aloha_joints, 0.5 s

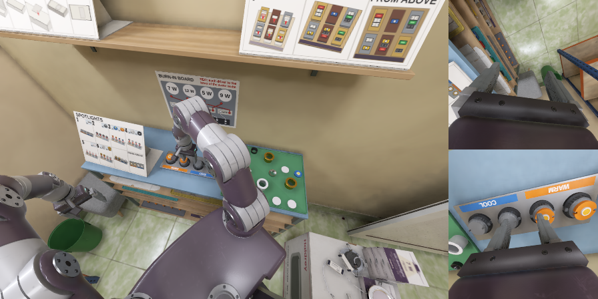R joints 6 35 36 77 0 32 50, 486 -235 80, 0 0 -100, 83 56 0, 55. L joints 5 51 2 86 0 41 -5, 536 229 130, 0 0 -100, 0 100 0, 94. Torso joints 745. Base. Head -42 53. Camera -1 -50 813, 45 -41 -80, -67 -74 0
[0.085, 0.894, 0.030, 1.500, -0.001, 0.719, -0.084, 1.00, 0.110, 0.618, 0.623, 1.345, 0.000, 0.555, 0.872, 0.58, 0.745, 0.000, 0.000, 0.000, -0.738, 0.921]

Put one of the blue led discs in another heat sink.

[0.084, 0.895, 0.030, 1.498, -0.001, 0.718, -0.084, 1.00, 0.325, 0.278, 0.835, 1.773, -0.010, 0.261, 0.668, 0.58, 0.745, 0.000, 0.000, 0.001, -0.735, 0.920]
